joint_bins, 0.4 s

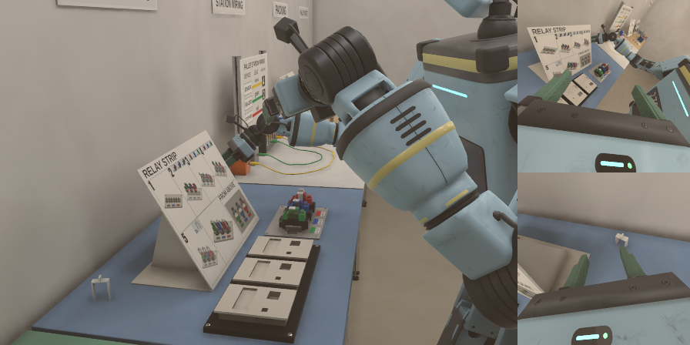R joints 39 52 -14 77 -114 50 -17, 606 -512 128, 77 15 -62, 20 -98 2, 56. L joints 65 49 -19 110 -61 76 -11, 416 179 425, 9 -94 -34, -94 -19 29, 110. Torso joints 507. Base. Camera 504 975 542, -2 -96 -28, -100 3 -3

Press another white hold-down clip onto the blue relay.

167 96 114 82 60 114 183 130 128 128 128 128 128 128 128 255 128 128 128 128
